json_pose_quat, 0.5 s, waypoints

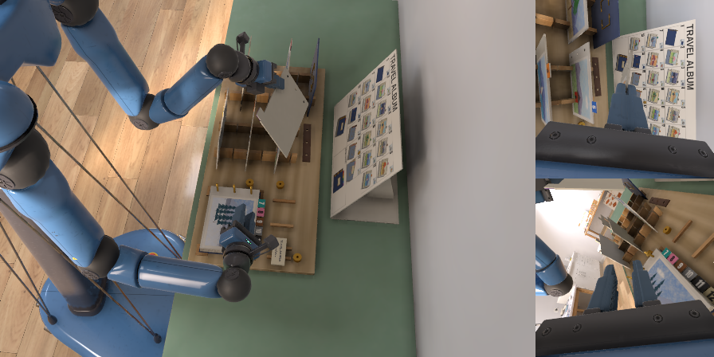R 465 -75 180, 4 97 -26, 65 -22 -73, 24. L 537 247 307, 58 39 -71, 81 -26 52, 2. Base. Camera 545 -805 1399, -2 57 -82, 100 4 0
{"right": {"position": [0.465, -0.075, 0.180], "rotation": [0.565, -0.748, -0.264, -0.226], "gripper": 0.024}, "left": {"position": [0.537, 0.247, 0.307], "rotation": [0.047, 0.698, 0.608, 0.375], "gripper": 0.002}, "base": [0.000, 0.000, 0.000]}

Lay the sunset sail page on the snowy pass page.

{"right": {"position": [0.477, 0.006, 0.256], "rotation": [0.344, -0.615, -0.493, -0.511]}, "left": {"position": [0.541, 0.235, 0.307], "rotation": [0.049, 0.700, 0.607, 0.373], "gripper": 0.000}}
